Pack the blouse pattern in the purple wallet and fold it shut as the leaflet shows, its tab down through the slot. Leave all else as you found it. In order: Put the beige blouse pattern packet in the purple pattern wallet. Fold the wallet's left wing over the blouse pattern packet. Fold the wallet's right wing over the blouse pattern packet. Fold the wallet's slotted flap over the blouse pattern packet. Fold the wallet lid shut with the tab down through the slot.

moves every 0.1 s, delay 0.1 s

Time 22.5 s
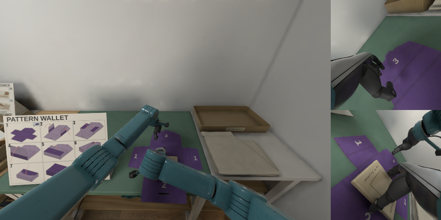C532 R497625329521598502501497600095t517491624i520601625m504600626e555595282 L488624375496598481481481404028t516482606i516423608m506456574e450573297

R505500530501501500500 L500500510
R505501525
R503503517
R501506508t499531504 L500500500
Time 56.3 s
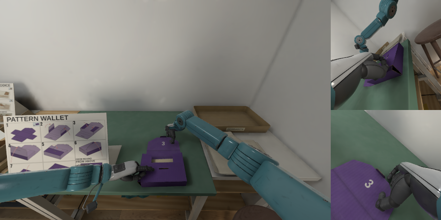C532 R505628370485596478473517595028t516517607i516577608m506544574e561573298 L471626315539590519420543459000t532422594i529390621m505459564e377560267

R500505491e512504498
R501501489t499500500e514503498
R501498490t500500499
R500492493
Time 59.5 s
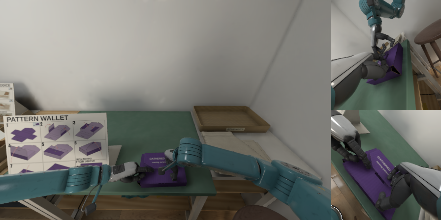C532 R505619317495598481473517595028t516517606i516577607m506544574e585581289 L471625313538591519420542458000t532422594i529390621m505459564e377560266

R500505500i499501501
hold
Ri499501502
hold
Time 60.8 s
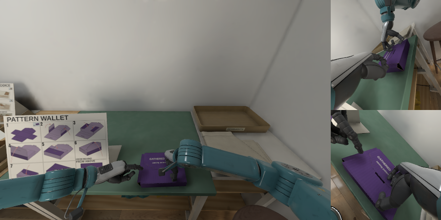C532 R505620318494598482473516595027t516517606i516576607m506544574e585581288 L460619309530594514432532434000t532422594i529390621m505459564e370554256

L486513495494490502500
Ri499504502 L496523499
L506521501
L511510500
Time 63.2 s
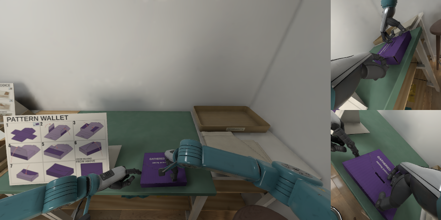C532 R505620318494598482473516595028t516517606i516576608m506544574e585581288 L460627307527596511440526424000t532422594i529391621m505459564e372571246

Le506519486
Ri499505502 Le508521485
Le510523484
Le512525483
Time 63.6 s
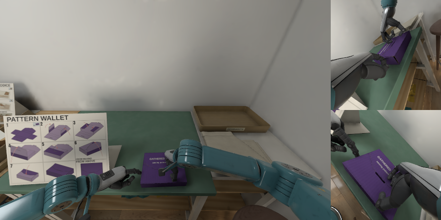C532 R505620318494598482473516595028t516517606i516577607m506544574e585581288 L460627307527596511440526424000t532422594i529391621m505459564e375579241

Le516527482
Le519528481
Li502498499e523530481
Le528531481
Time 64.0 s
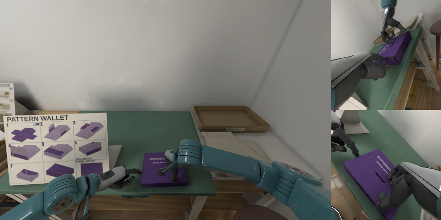C532 R505620318494598482473516595028t516517606i516577607m506544574e585581288 L460627307527596511440526425000t532422594i529391621m505459564e381589233

R501498500 L496499500e520520484
R502490499 L489497499i502498500e502502490
R508483498500499499500i499503501 L483493498502503500500i500499500e485486495
R517481496502497498500i501497499 L481486497504508499500i498501501e476474497
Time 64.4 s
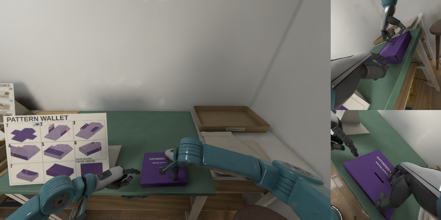C532 R505617317495598482473516595030t516517606i515581609m506544574e585581288 L457626307527596511439526425000t532422594i531388621m505459564e388597227

R527481493503496498500i501496498 L482480495506511498500
R534481492503496498500i501496499 L484478494507512498500
R537482491503495498500i500498499e535483488 L485479494507513498500
R537482491504495497500 L485478495507513498500
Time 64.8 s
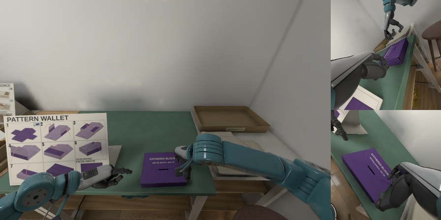C532 R518609315498599486468513594028t516517606i516577608m506544574e595576286 L449618305531594515429534439000t532422594i529390621m505459564e377584225

R538481491504495497500 L485478495507512498500
R538482491504495497500 L486478494507512498500
R528487493502496498500 L490484496505510499500
R513494497 L496492498
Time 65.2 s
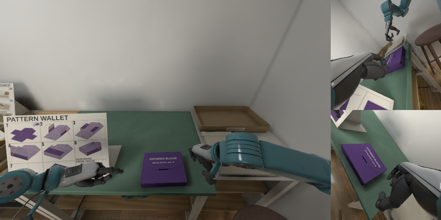C532 R534602311503600493462508592028t516517606i516577607m506544574e611568279 L444608303537591519420542456000t532422594i529390621m505459564e372575223

R502499500500500499500
L500501500500500500500
hold
hold
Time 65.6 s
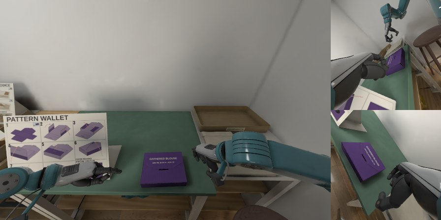C532 R535601310504600493461508592028t516517606i516577607m506544574e613567276 L443607303537591519419542458000t532422594i529390621m505459564e372575223

hold
hold
hold
hold
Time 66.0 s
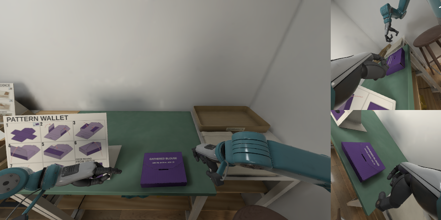C532 R535601310504600493461508592028t516517606i516577607m506544574e613567277 L443607302537591519419542458000t532422594i529390621m505459564e372575223

hold
hold
hold
hold
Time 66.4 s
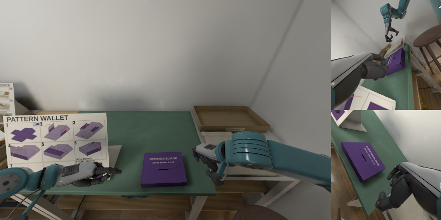C532 R535601311504600493461508592028t516517606i516577607m506544574e613567277 L443607302537591519419542458000t532422594i529390621m505459564e372575223

done
